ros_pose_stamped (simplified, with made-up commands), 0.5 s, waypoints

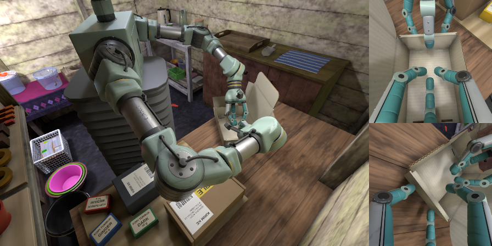R 470 -293 886, 7 60 -80, 91 29 30, 72, tips 0 -44 147, 38 22 147, -38 22 147. L 482 -191 888, -8 -63 -77, -92 -25 31, 18, tips 0 17 146, 14 -9 147, -14 -9 147. Base. Camera 203 -729 1435, 6 73 -68, 99 -15 -6
right_pose: {position: {x: 0.4699, y: -0.2926, z: 0.8856}, orientation: {x: -0.525, y: -0.789, z: -0.284, w: 0.145}}
right_gripper: {position: 0.0718}
right_thumb: {thumb_x: 0.0000, thumb_y: -0.0440, thumb_z: 0.1471}
right_index: {index_x: 0.0381, index_y: 0.0216, index_z: 0.1470}
right_middle: {middle_x: -0.0379, middle_y: 0.0221, middle_z: 0.1466}
left_pose: {position: {x: 0.4823, y: -0.1915, z: 0.8876}, orientation: {x: 0.777, y: -0.530, z: 0.154, w: 0.304}}
left_gripper: {position: 0.0178}
left_thumb: {thumb_x: 0.0000, thumb_y: 0.0174, thumb_z: 0.1461}
left_index: {index_x: 0.0137, index_y: -0.0094, index_z: 0.1471}
left_middle: {middle_x: -0.0137, middle_y: -0.0093, middle_z: 0.1468}
base: {forward: 0.0000, left: 0.0000, turn_left: 0.000}

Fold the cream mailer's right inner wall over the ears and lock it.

right_pose: {position: {x: 0.4753, y: -0.2832, z: 0.9096}, orientation: {x: -0.550, y: -0.828, z: -0.094, w: 0.050}}
right_gripper: {position: 0.0763}
right_thumb: {thumb_x: 0.0000, thumb_y: -0.0463, thumb_z: 0.1471}
right_index: {index_x: 0.0389, index_y: 0.0218, index_z: 0.1461}
right_middle: {middle_x: -0.0396, middle_y: 0.0232, middle_z: 0.1465}
left_pose: {position: {x: 0.4895, y: -0.1420, z: 0.9276}, orientation: {x: 0.694, y: -0.658, z: 0.157, w: 0.248}}
left_gripper: {position: 0.0353}
left_thumb: {thumb_x: 0.0000, thumb_y: 0.0265, thumb_z: 0.1466}
left_index: {index_x: 0.0233, index_y: -0.0137, index_z: 0.1471}
left_middle: {middle_x: -0.0231, middle_y: -0.0138, middle_z: 0.1466}
base: {forward: 0.0000, left: -0.0001, turn_left: 0.000}
